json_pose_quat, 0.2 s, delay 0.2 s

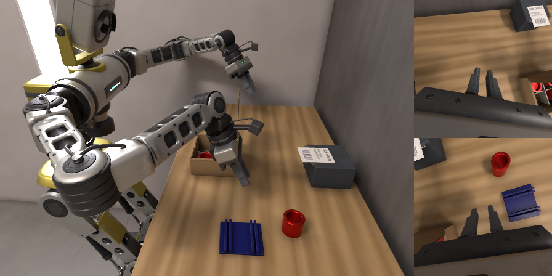R 509 -201 97, 42 -1 -91, -2 -100 -1, 23. L 531 239 159, 52 -24 -82, -41 -91 0, 15. Base. Camera 488 -749 533, -11 85 -51, 99 12 -2
{"right": {"position": [0.509, -0.201, 0.097], "rotation": [0.000, 0.976, -0.012, 0.216], "gripper": 0.023}, "left": {"position": [0.531, 0.239, 0.159], "rotation": [0.065, 0.932, -0.201, 0.293], "gripper": 0.015}, "base": [0.000, 0.000, 0.000]}

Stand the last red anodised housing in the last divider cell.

{"right": {"position": [0.588, -0.259, 0.096], "rotation": [0.004, 0.976, -0.029, 0.216]}}
